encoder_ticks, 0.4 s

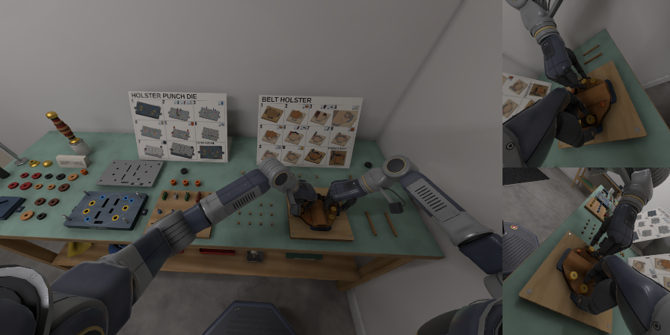R joints 65 65 -89 75 102 -77 -81, 464 -274 46, 0 0 -100, 7 100 0, 15, tips 15 26 125, 15 68 125, 6 44 72, -10 40 64, -22 39 58. L joints -4 46 -55 73 48 -66 -19, 457 -154 49, -1 0 -100, -28 96 0, 15, tips 15 -26 124, 15 -68 125, 7 -43 74, -10 -41 65, -21 -39 59. Torso joints 600. Base. Head 3 48. Camera 112 3 640, 67 4 -74, 5 -100 0
2783,2786,1040,2902,3207,1174,1129,15,15,26,125,15,68,125,6,44,72,-10,40,64,-22,39,58,1998,2574,1427,2874,2597,1298,1837,15,15,-26,124,15,-68,125,7,-43,74,-10,-41,65,-21,-39,59,600,0,0,2048,2082,2594

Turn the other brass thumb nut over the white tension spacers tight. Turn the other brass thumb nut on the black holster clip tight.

2645,2828,1045,2753,3253,1002,834,16,15,25,125,15,69,126,6,44,74,-10,40,66,-21,39,59,1956,2518,1425,2960,2293,1259,2277,15,14,-25,125,15,-68,125,7,-43,74,-10,-41,66,-21,-39,59,601,0,0,2048,2083,2594
